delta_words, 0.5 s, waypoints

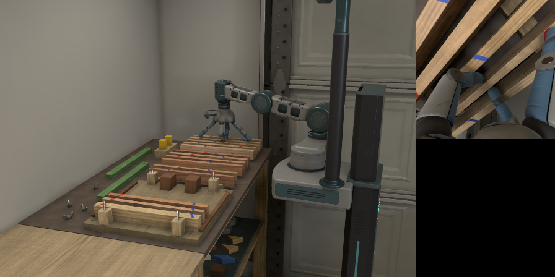R 71 626 2171, 0 100 0, 32 0 95, 20, tips 0 -19 157, 125 0 138, 0 20 157, -124 0 138. Base. Camera 679, 0 27 96, 100 1 0

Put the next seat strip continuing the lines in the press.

R near 1 tipaway 0 close 10t500505500i500500500m500495500r500500500 B500500500
